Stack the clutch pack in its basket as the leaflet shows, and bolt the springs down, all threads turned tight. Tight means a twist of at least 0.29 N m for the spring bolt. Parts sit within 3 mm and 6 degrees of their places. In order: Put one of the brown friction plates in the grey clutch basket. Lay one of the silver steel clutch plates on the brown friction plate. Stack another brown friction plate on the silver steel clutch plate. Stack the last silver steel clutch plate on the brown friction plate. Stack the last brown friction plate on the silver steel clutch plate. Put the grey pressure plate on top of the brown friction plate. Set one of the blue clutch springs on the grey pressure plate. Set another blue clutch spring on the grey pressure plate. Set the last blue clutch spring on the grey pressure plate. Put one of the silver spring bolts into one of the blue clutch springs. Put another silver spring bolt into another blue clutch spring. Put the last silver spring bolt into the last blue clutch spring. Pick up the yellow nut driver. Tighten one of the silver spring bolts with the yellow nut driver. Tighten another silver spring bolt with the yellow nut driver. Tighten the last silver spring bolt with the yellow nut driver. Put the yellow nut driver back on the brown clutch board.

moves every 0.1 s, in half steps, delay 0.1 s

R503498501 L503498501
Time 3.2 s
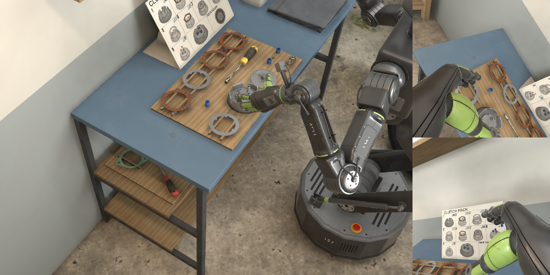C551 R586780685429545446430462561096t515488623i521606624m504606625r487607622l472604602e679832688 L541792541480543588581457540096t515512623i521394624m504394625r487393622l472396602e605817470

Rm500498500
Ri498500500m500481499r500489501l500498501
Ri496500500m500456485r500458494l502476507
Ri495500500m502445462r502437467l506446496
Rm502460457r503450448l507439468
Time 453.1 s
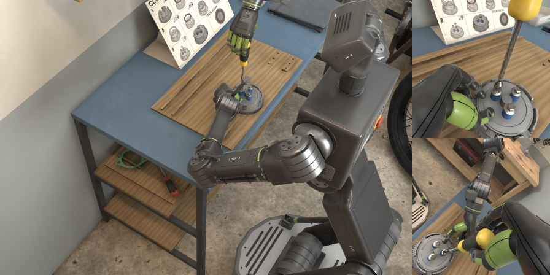C551 R536790583500600501458500409028t515526624i521569625m504570625r488568622l472571609e617744609 L532842577552576540560502420010t519472624i517437624m507456573r490459565l479461559e502800464

Rt500498500i500498500m500496500r500495500l500494500
Ri500501500m500496500r500495500l501494500
Rm500496500r500495500l501494500
Rm500496500r500495500l500494500
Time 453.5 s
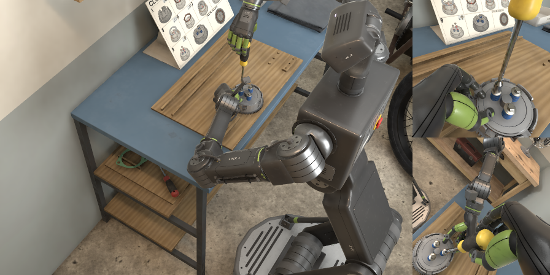C551 R536789583500600501458500409028t515524624i521568625m504566625r488562622l472565609e617744609 L532842577552576540560502420010t519472624i517437624m507456573r490459565l479461559e502800464

Rt501510498i500495499m500500499r500501500l500500499
Rt502520495i500490498m500498499r500502500l500502500
Rt501520495i500490498
Rt501518495i500489497m500494498
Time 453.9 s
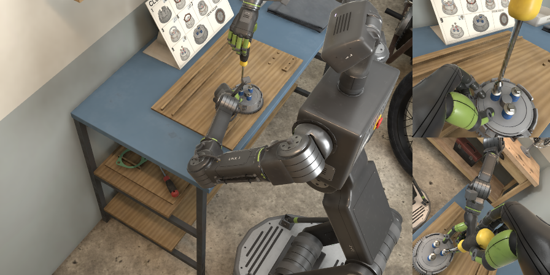C551 R536790583500600501458500409024t516528624i521567625m504566625r488562622l473563609e617744609 L532842577552576540560502420010t519472624i517437624m507456573r490459565l479461559e502800464

Rt501520494i500487496m500492497
hold
Rt502521493i499486496m500491497r500498500l500499500
hold
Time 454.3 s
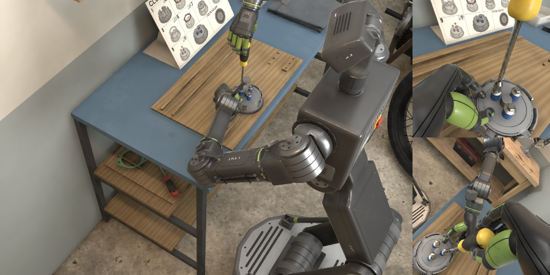C551 R536790583500600501458500409023t515528624i521567625m504566625r488562622l472564609e617744609 L532842577552576540560502420010t519472624i517437624m507456573r490459565l479461559e502800464

hold
R501498496500530500500
R499498496500558500500
R501498497498568501500t502523493i500486496m501491497
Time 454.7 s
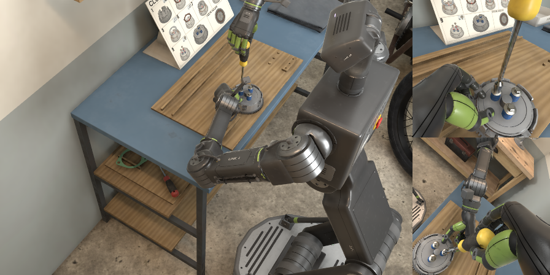C551 R536790583500600501440501420023t515528624i521567625m504566625r488560622l472563609e621744609 L532842577552576540560502420010t519472624i517437624m507456573r490459565l479461559e502800464

R499498498499566503500t502521493
R499498496501540502500t502525492i500485496
R499498496500514500500t502521493i499487496
hold
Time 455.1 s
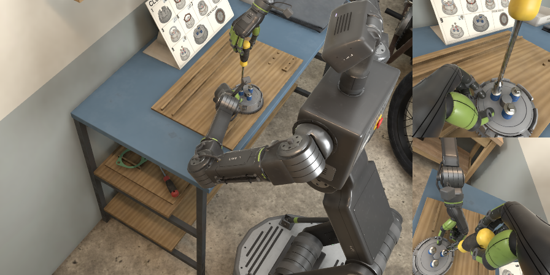C551 R536790583500600501418500442023t514528624i521567625m504566625r488560622l472563609e627744609 L532842577552576540560502420010t519472624i517437624m507456573r490459565l479461559e502800464

Rt503521493
hold
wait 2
R499498498500530500500e514490497
R499498498500558500500
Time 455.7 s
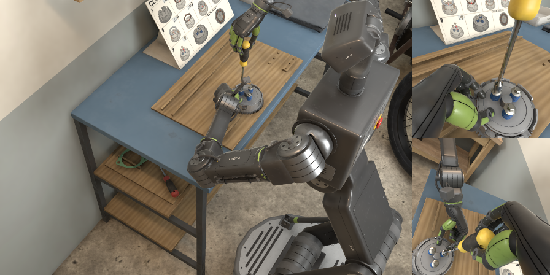C551 R535790583500600500417500445023t514528624i521567625m504566625r488560622l472563609e629743608 L532842577552576540560502420010t519472624i517437624m507456573r490459565l479461559e502800464

R501498496501568502500t504523492i500486496m500490496
R499498496499566503500
R497498497499542503500t503524491i500487496m500492497
Rr500499500l500498500
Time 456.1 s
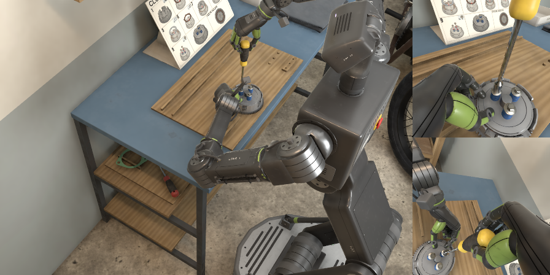C551 R535790583499600500401499489017t515532623i521563624m504565625r488560622l472563609e632742608 L532842577552576540560502420010t519472624i517437624m507456573r490459565l479461559e502800464

R499498498t502520494i499489497m500492498
hold
Rt502520493
hold
Rt503523492i499486496m501490496
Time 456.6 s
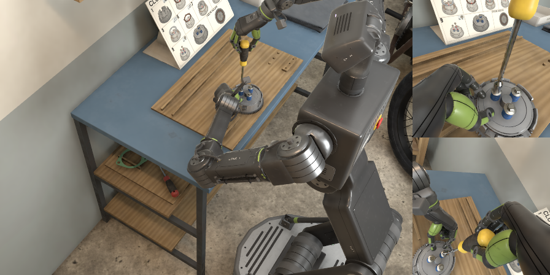C551 R535789583499600501400499491020t515530624i521565625m503566626r488559622l472561609e632742608 L532842577552576540560502420010t519472624i517437624m507456573r490459565l479461559e502800464

Rt502521492i499487496m501490496
Rt502522492i499487496
R499500498499502498500t502521493
R499500498499524498500t502523491
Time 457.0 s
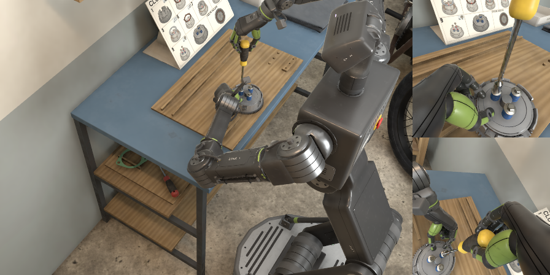C551 R535789583499600501400499491020t515530624i521565625m504566626r488559622l472561609e632742608 L532842577552576540560502420010t519472624i517437624m507456573r490459565l479461559e502800464

R499500498500552500500t502526490i500485495m501489496
R499500498500566500500t503529488i500483494m501488495e479482501
R499500498500568500500t503529488i499483494
R497500497501548502500m500488496r500498500l500499500
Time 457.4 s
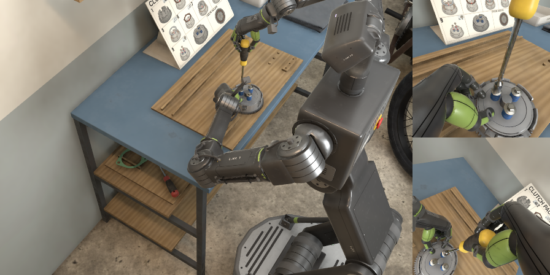C551 R535789583500600500404500528016t515533623i522563625m504566626r488559622l472561609e629740608 L532842577552576540560502420010t519472624i517437624m507456573r490459565l479461559e502800464

R499498496
Rl500499500
Rm501487495l500499500
Rt504529487i500483494m501486495
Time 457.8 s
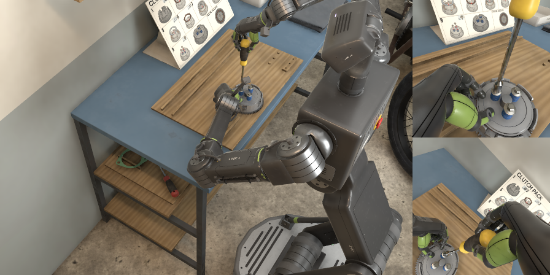C551 R535789583499600501409499542016t515533623i520563625m503566626r487558622l472560609e626738608 L532842577552576540560502420010t519472624i517437624m507456573r490459565l479461559e502800464

hold
Rt504529487i499483494r500498499l500499500
hold
hold
